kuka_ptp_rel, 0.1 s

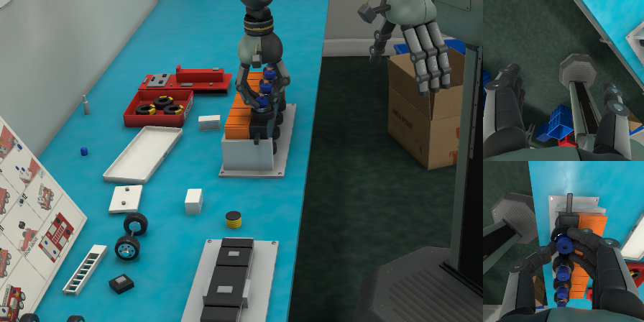R joints 126 20 -130 111 -54 22 -153, 492 -114 157, 0 0 -100, 86 -51 0, 22, tips 0 -18 144, 23 15 145, 0 21 147, -23 15 145. L joints -27 137 50 124 -74 40 -109, 420 243 318, 0 0 -100, 0 -100 0, 126, tips 0 76 145, 23 -74 147, 0 -74 147, -23 -74 147. Torso joints 686. Base. Camera 1194 1143 808, -40 -78 -49, -87 49 -7

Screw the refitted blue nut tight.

R: PTP_REL {A1 -1.17, A2 0.60, A3 1.61, A4 -0.46, A5 -1.91, A6 -0.31, A7 11.22}
R: GRIP(7.1)
L: PTP_REL {A1 0.00, A2 0.04, A3 0.00, A4 -0.06, A5 -0.01, A6 0.04, A7 -0.04}
